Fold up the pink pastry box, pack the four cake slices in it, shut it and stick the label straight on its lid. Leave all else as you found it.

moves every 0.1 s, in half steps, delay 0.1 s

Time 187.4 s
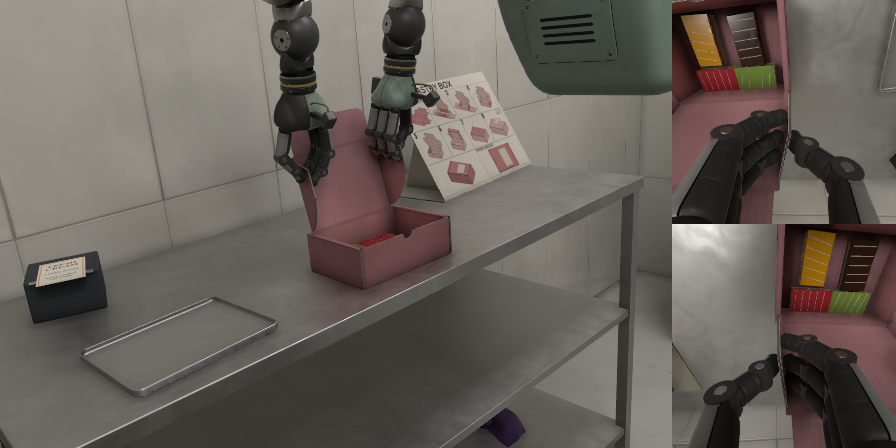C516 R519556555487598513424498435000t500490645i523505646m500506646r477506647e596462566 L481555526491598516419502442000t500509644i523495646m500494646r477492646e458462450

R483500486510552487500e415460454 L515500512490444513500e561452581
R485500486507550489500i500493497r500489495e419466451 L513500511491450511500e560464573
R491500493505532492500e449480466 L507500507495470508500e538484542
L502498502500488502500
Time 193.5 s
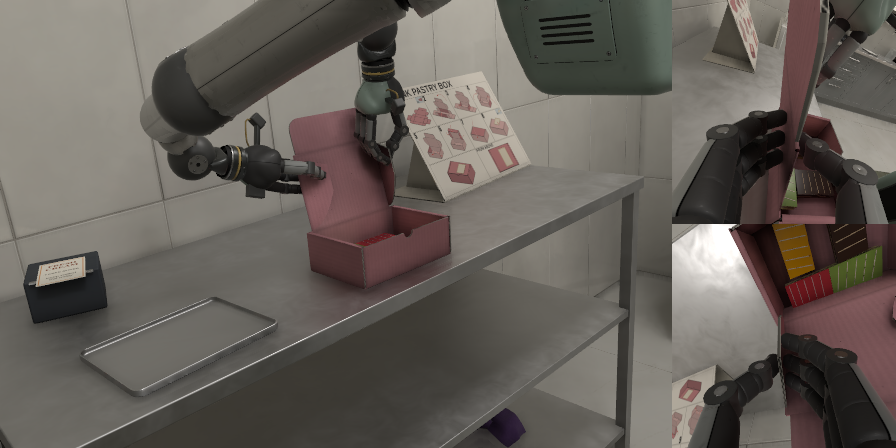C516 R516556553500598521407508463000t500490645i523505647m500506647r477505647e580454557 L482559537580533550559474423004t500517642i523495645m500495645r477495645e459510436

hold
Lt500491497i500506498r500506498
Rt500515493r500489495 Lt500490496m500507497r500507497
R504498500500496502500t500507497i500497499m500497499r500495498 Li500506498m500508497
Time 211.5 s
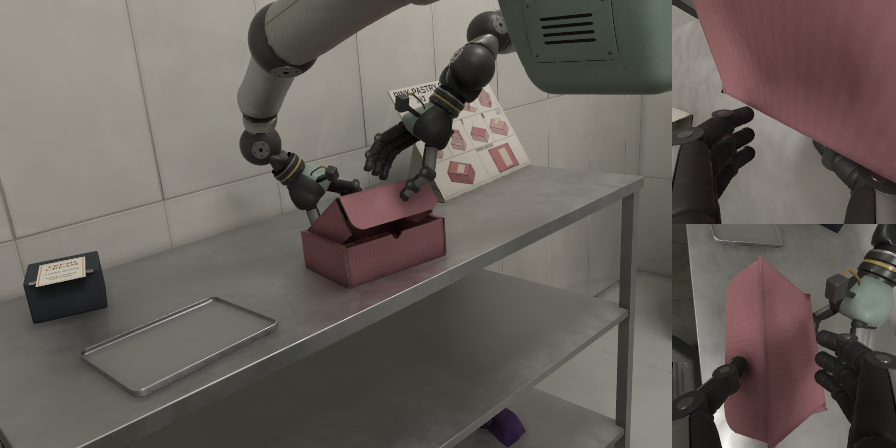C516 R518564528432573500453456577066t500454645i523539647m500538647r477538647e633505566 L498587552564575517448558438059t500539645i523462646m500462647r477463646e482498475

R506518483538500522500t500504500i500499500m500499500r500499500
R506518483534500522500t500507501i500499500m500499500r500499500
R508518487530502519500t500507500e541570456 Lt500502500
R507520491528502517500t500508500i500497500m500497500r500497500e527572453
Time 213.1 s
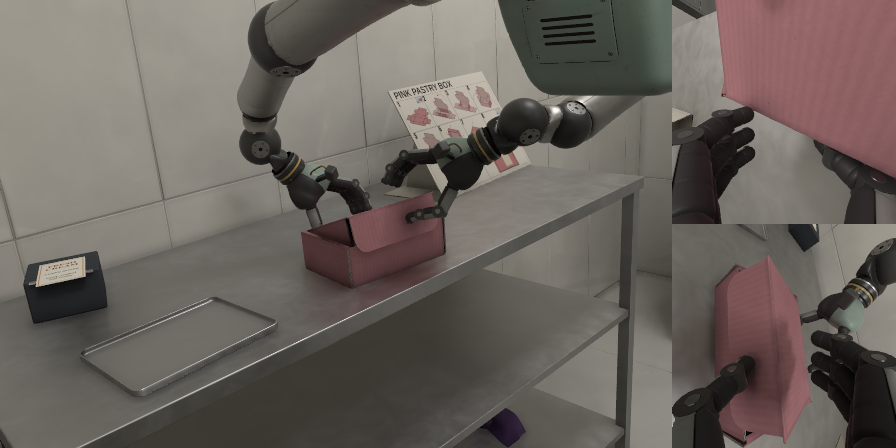C516 R522569522418551525468422554057t500461646i523535647m500535647r477535647e644527552 L497587552564575517448558438060t500540645i523462646m500462647r477463646e482498475

R493478505
R491480509
R490482513t500503499
R489486513t500503499
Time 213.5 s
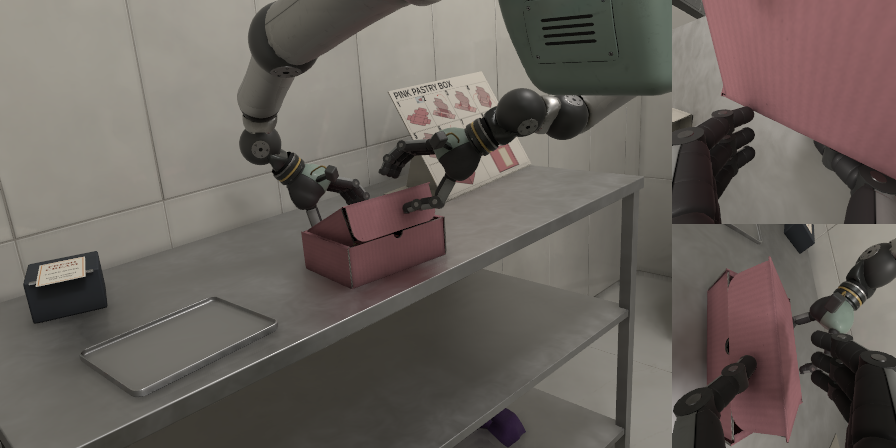C516 R521565523418551525468422553055t500463646i523535647m500535647r477535647e644525554 L497587552564575517448558438060t500540645i523462646m500462647r477463646e482498475

R489488513
R491490511
R493494507
hold
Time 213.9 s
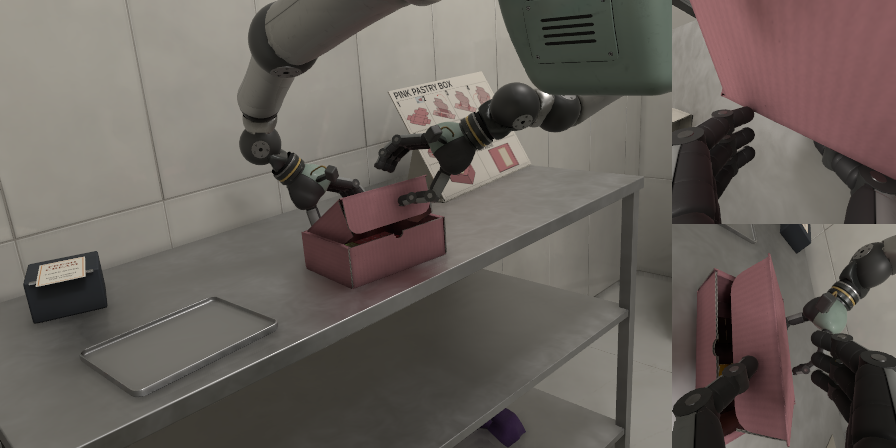C516 R519564525418551525468422553054t500464645i523535647m500535647r477535647e644523555 L497587552564575517448558438060t500540645i523462646m500462647r477463646e482498475

hold
R498508500500500500500t500501500
R498518498496500498500t500500501e493494505
R498522498494500495500t500499500
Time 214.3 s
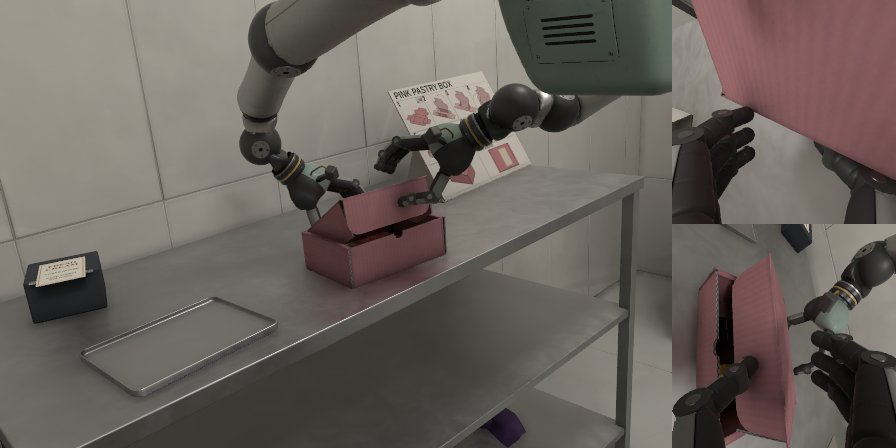C516 R519566525418552524467423555053t500465645i523535647m500535647r477535647e643523555 L497587552564575517448558438060t500540645i523462646m500462647r477463646e482498475

R498520500494500495500
R498520500492500495500 Lt500500501
R498518500492500495500t500499500
R498518502491500495500
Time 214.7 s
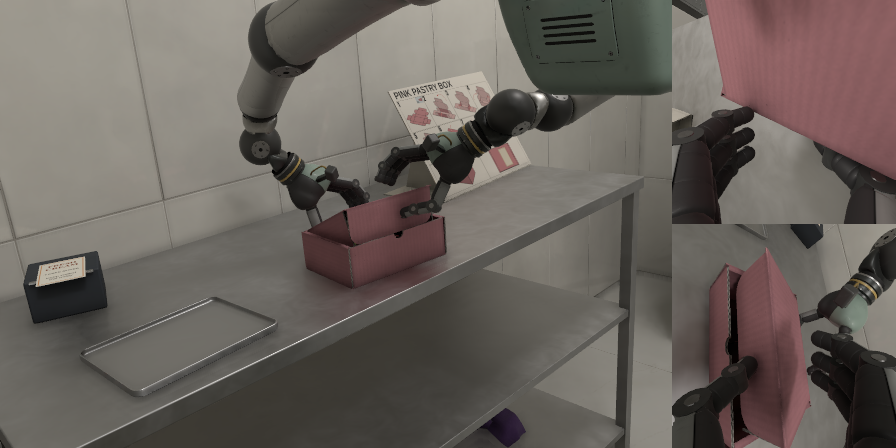C516 R519570525420557521464428559055t500463644i523535647m500535647r477535647e643522556 L497587552564575517448558438060t500540645i523462646m500462647r477463646e482498475

R498518504491500493500t500499501
R498510504494502495500 Lt500501500
hold
hold
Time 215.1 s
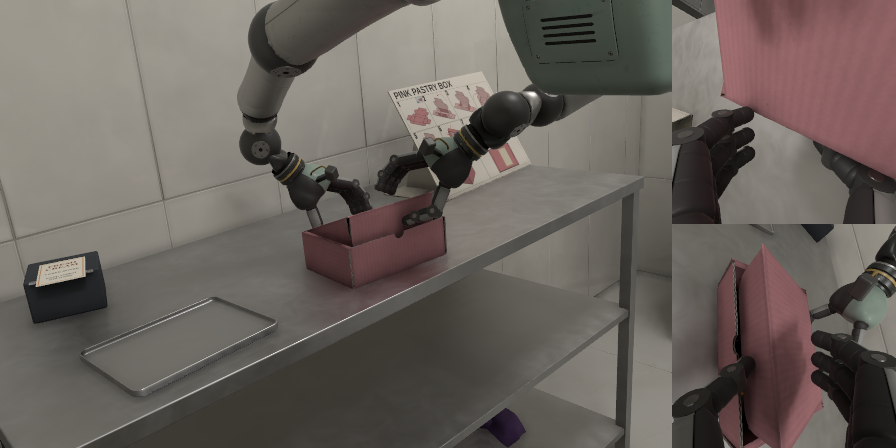C516 R519573525423561518461432563057t500461645i523535647m500535647r477535647e642521557 L497587552564575517448558438060t500539645i523462646m500462647r477463646e482498475

Rt500502500
R498498502500498500500t500501500i500498500m500498500r500498500
R498502502490492497500t500501500i500495500m500495500r500495500
R498508502481486492500t500504500i500498500m500498500r500498500
R496510496475490485500t500506499i500498499m500498499r500498499 Lt500501499
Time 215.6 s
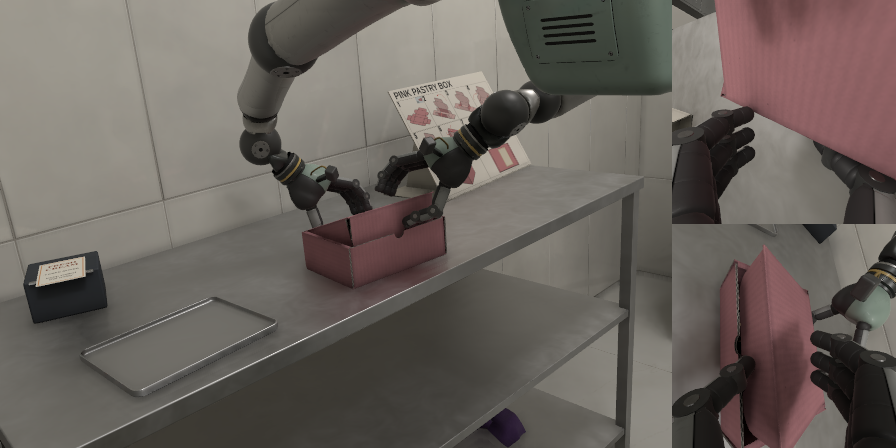C516 R519573525423563512457436564054t500461645i523533647m500533647r477533647e643517559 L498587552564575517448558438060t500540645i523462646m500462647r477463646e482498475

R495506489474496483500t500508499i500498499m500498499r500498499
R492502483474498481500t500502500i500501500m500501500r500501500e454478519
R490502483472500481500e448478518
R494506481474500481500m500501501
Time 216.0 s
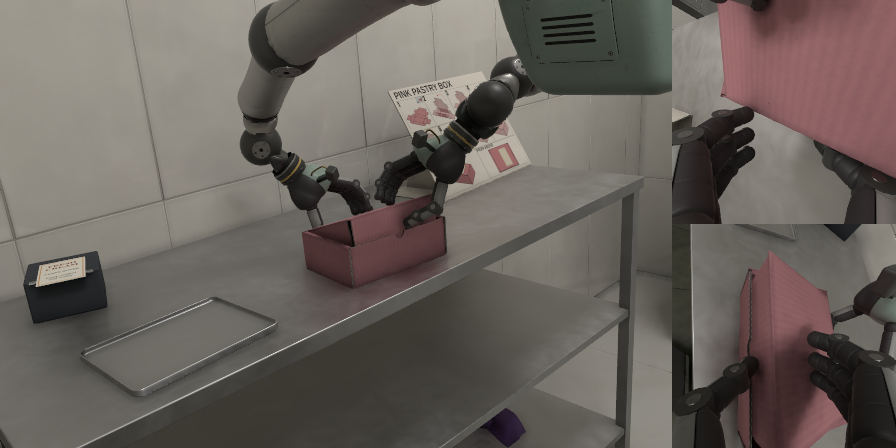C516 R519575522432573496448455573049t500466645i523532646m500532646r477535646e634513563 L498587552564575517448558437060t500540644i523462646m500462647r477463646e482498475

R498510484478500483500r500497500
R499512488485498488500r500495500
R501516490491498493500 Lt500500501
R503518492492500495500r500494500
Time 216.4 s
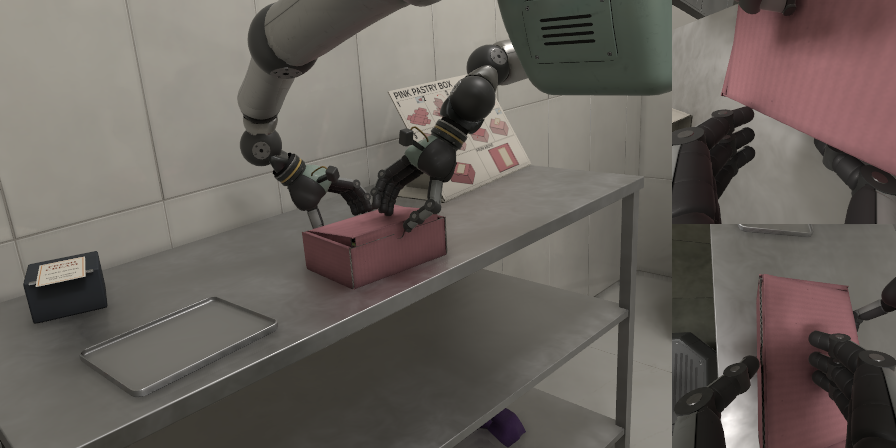C516 R518578520439578486444471578050t500465645i523533647m500533647r477536647e630512563 L498588551564575517449558437060t500540644i523462646m500462647r477463646e482499475

R503518492494500495500
Rr500495500 Lt500499500
R502512496r500494500
hold
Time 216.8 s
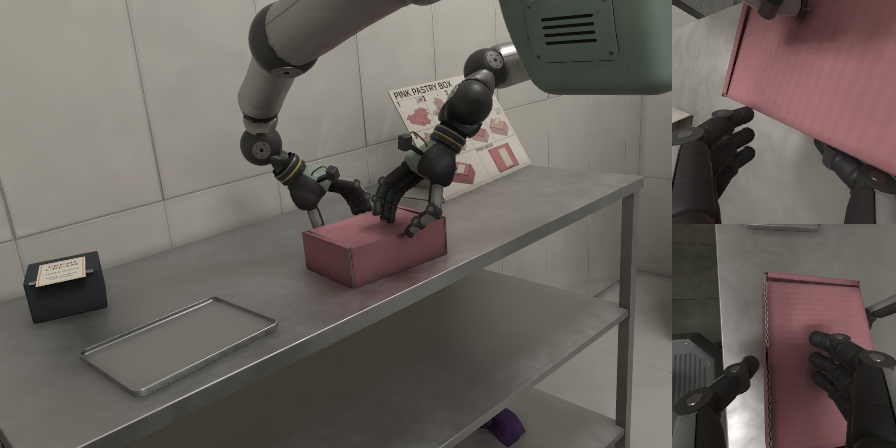C516 R519579519441579484444474579050t500465645i523533647m500533647r477536647e629513563 L498587551564575517448558437060t500540645i523462646m500462647r477463646e482499475

R502510498496500498500r500493500
hold
Rr500492500
R502506496 L500496498t500498500i500502500m500502500r500502500
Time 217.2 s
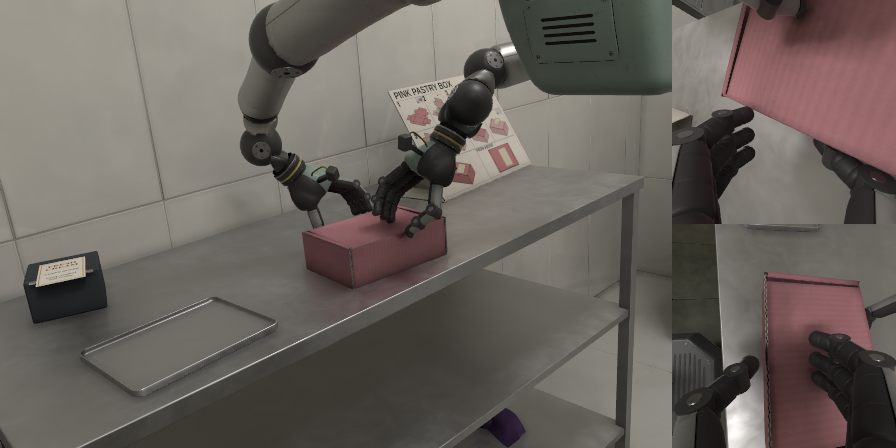C516 R518579519441579484444474579050t500465645i523533647m500533647r477535646e629513563 L498588551564575517448558437060t500540645i523462646m500462647r477463646e482499475

R505488494r500491500 L487484507500496500500t500495500i500505500m500505500r500505500
R506464497498498498500t500502500i500498500m500498500r500494500 L472470517500490500500t500491500i500509500m500507500r500506500
R514450518505486494500t500505500i500495500m500495500r500497500 L464460516500484500500t500489500i500511500m500509500r500509500
R526454539511474487500m500495500r500497500 L465456504500480502500t500488500i500511500m500510500r500510500
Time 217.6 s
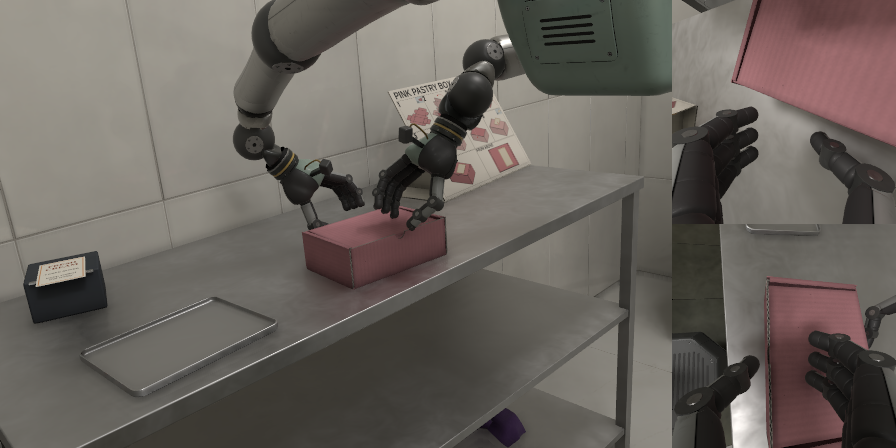C516 R521574520444581482440475576047t500467645i523532647m500531647r477529647e629509565 L493583555563575521453558434047t500533645i523469646m500468647r477468646e482496477

R531466550516470484500t500505500i500495500m500494500r500495500 L467456486500478502500t500498500i500501500m500502500r500501500
R529478549516470484500t500505500i500495500m500494500r500495500 L471452475500474502500t500492498i500503499m500505499r500504499
R529482549516470486500t500505500i500495500m500494500r500495500e490456513 L469448470502472504500t500498500i500502500m500502500r500502500
R534482554518466484500t500505500i500495500m500494500r500495500e487450513 L466448462501468506500t500498500i500500501m500501500r500501500e437530396
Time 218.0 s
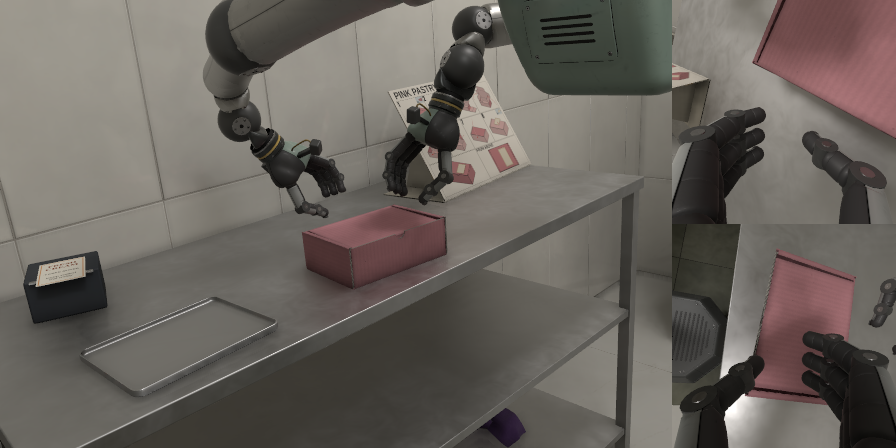C516 R527568532457588481422475557035t500472645i523526647m500524647r477524647e628498569 L485572552556576532465557426034t500526644i523474646m500474646r477474646e465497459

R541482565520460480500t500505500i500495500m500494500r500495500 L463450450499460506500t500494499i500503500m500503500r500503500e450544386
R544478575523454478500t500505500i500495500m500494500r500495500e475442511 L455454435499452506500t500499500i500501500m500502500r500501500e452536372
R545476580525452477500t500505500i500495500m500494500r500495500e468420513 L452464422501446508500t500498500m500501500e463528363
R549476582527450475500t500505500i500495500m500494500r500495500e465402508 L451472412501442508500t500493498i500504499m500504499r500504499e475524362
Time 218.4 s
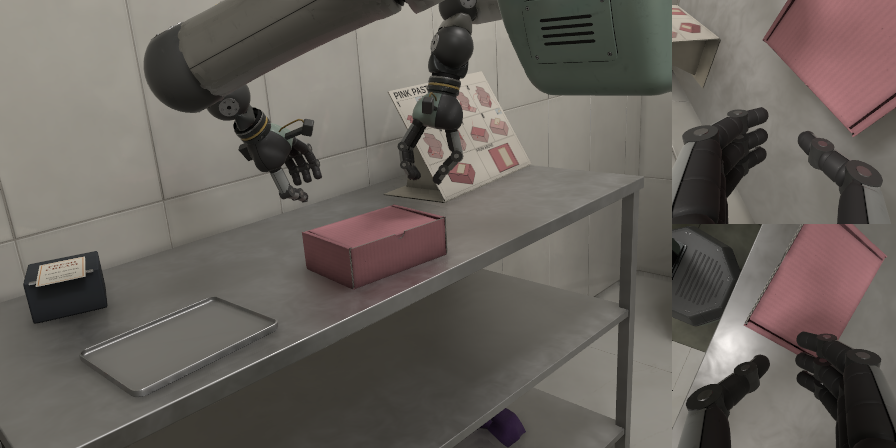C516 R537564548478596485405481524023t500477645i523520647m500518647r477518647e625484571 L474563539536579549490555417030t500524644i523476646m500476646r477475646e455505430

R551476584529448475500t500505500i500495500m500494500r500495500e464398502 L452478406501440508500t500501500i500501500m500501500r500501500e488512426
R544480571525456479500t500505500i500495500m500494500r500495500e468418496 L454482408499440508500e491496384
R526488539513478487500t500505500i500495500m500494500r500495500e482458498 L454482410503440508500r500500501
Rt500505500i500495500m500494500r500495500e488492499 L454482408501440510500
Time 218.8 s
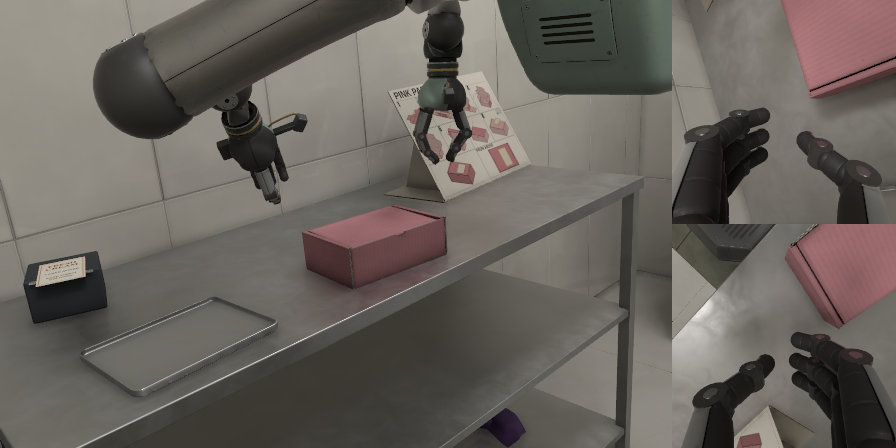C516 R546560563495600497400494493011t500483645i523515647m500511647r477513647e620468571 L462559519506581559525556421028t500523644i523477646m500477646r477476646e453504403

R502500498t500505500i500495500m500494500r500495500 L454482410499442510500t500501501
R502500500500500500500t500505500i500495500m500495500r500495500 L460486425499450508500t500501501
Rt500505500i500495500r500495500 L480492462500474504500
Rt500505500i500495500m500498499r500495500 L497498492500492500500
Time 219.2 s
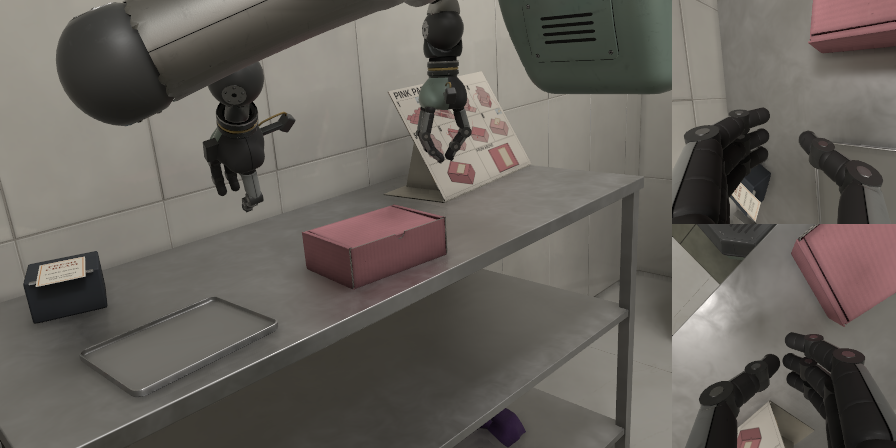C516 R546560563495600497400495492000t500488645i523509647m500505647r477507647e620468571 L453556504482580556547558433030t500525645i523477646m500477646r477477647e453499390

Rt500505500i500495500
R502500498t500505500
Rt500504498i500498499m500497499r500498499 L502498498
Ri500499499r500498499
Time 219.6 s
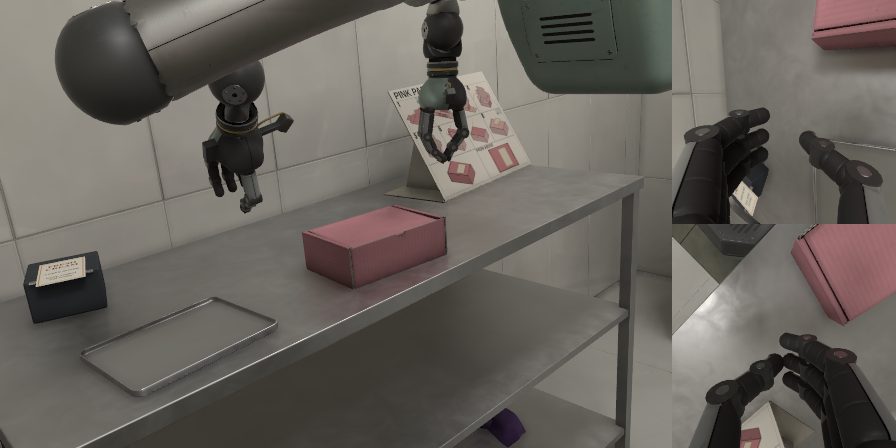C516 R546561563495600497400495492000t500492645i523505647m500506647r477504647e620468571 L453556504482581556548557433030t500525645i523477646m500477646r477477647e453500390

Rt500503498i500499499
Rt500503499 L502498500
hold
hold
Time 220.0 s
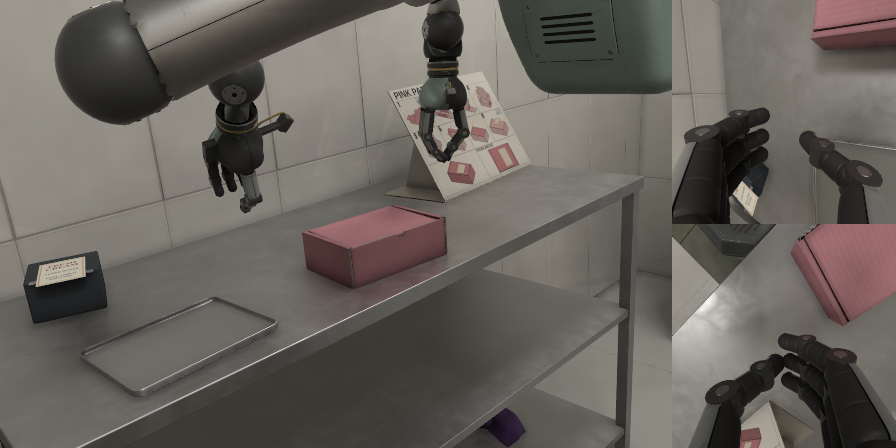C516 R546561563495600497400495492000t500492645i523504646m500506647r477503646e620468571 L453556504482581556548557433030t500525645i523477646m500477646r477477647e453500390

hold
L459506485511502507500
L415514470523504515500
L396516460526504519500
L396516460526504521500
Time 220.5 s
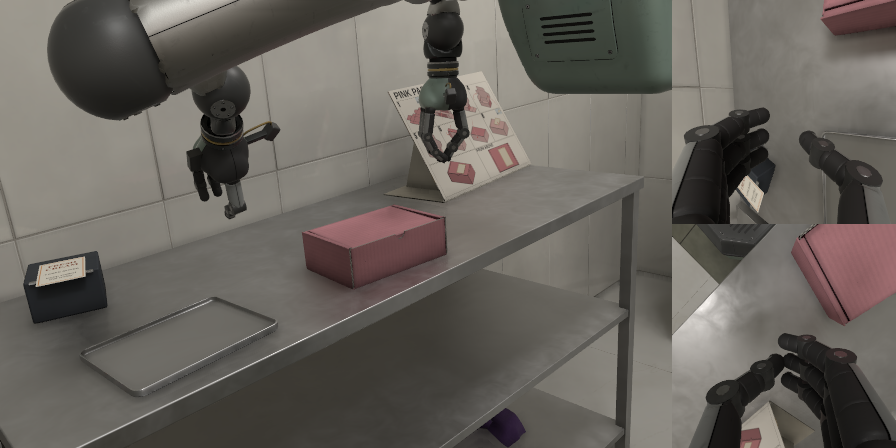C516 R546561563495600497400495492000t500492645i523504646m500506647r477502646e620468571 L441558501477573564542567439030t500525645i523477646m500477646r477477647e457496377

L395516464528504519500
L395516466528504519500
L395516464528504521500
L397516464526504521500
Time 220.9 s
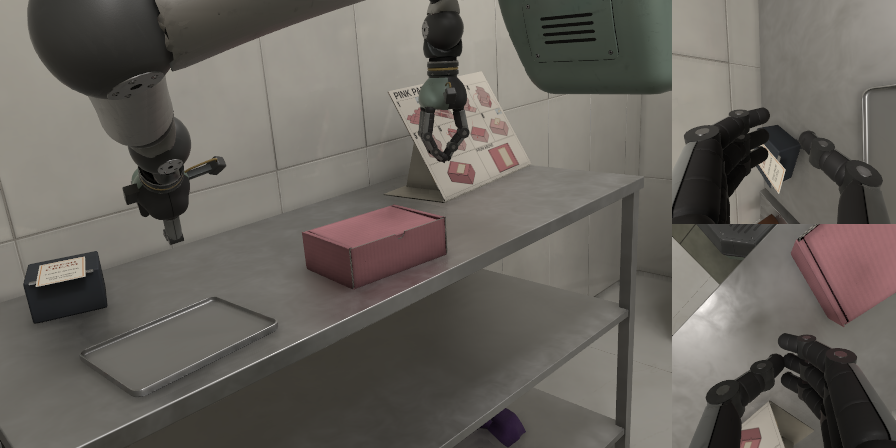C516 R546560563495600497400495492000t500492645i523504646m500506647r477502646e620468571 L418562494470556578530583452030t500525645i523477646m500477646r477477647e460493369

L397516464526504519500
L397516464526504519500
L399518465526504521500e500554532
L409514470524502519500
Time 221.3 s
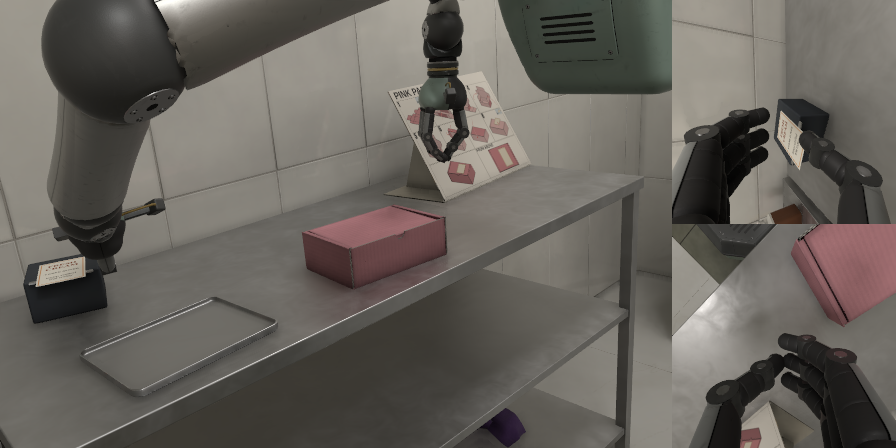C516 R546560563495600498400495492000t500492645i523504646m500506647r477502646e620468571 L394565486466535587516594469030t500525645i523477646m500477646r477477647e461501372

L444506482517500512500
hold
L502496498
hold
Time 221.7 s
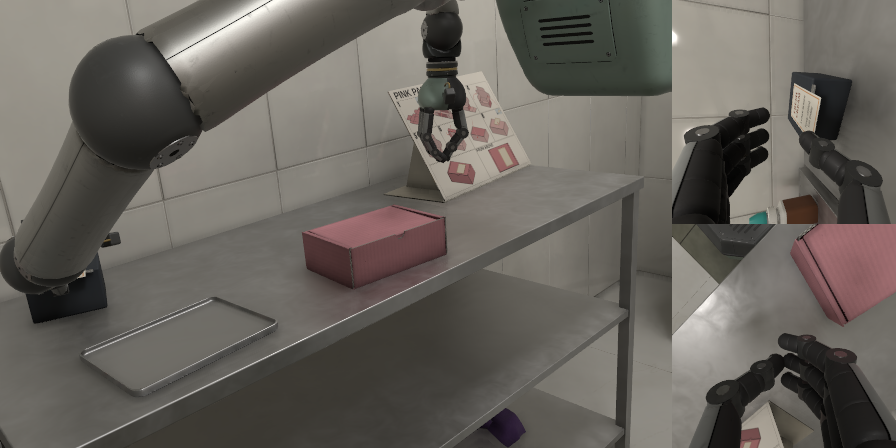C516 R546560563495600497400495492000t500492645i523504646m500506647r477502646e620468571 L384567482465524591508597478030t500525645i523477646m500477646r477477647e461507376

hold
hold
L502498502
Rt500502499
